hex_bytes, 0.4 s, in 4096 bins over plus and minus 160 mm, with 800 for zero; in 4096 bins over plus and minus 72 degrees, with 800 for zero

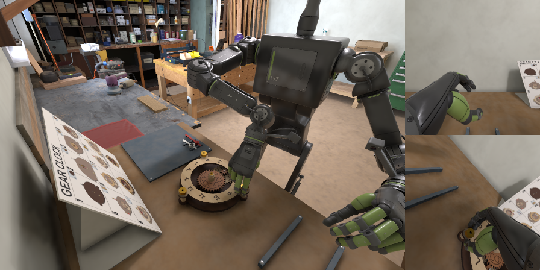R 141 456 411, 0 100 0, -55 0 -84, 31, tips 15 24 124, 23 70 125, 6 69 125, -10 41 64, -21 40 57. L 255 333 201, -81 58 -7, 35 58 74, 50, tips 15 -15 124, 23 -79 126, 6 -79 125, -10 -41 66, -21 -39 59. Base. Camera 1362, 1 54 84, 100 -2 0

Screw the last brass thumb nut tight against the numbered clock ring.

7FB802801800802538ACD8008008008008008008008008008017F880F7FB8008158008008008008008007B7800800800800800800800800800800800800800800800800800800
